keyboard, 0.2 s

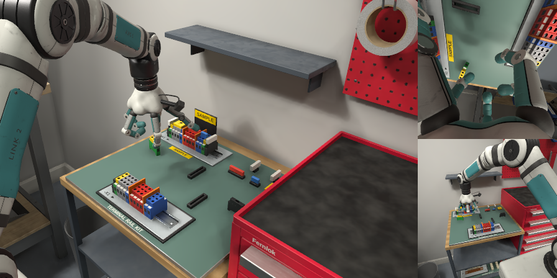R -141 525 901, 4 100 2, -99 4 -11, 102, tips 0 -123 124, 35 -11 146, 16 22 108, -16 22 108, -35 -11 146. Base. Camera 650, 1 50 86, 100 -3 0

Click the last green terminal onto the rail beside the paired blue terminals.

> a8 f9 w45 q12 l1
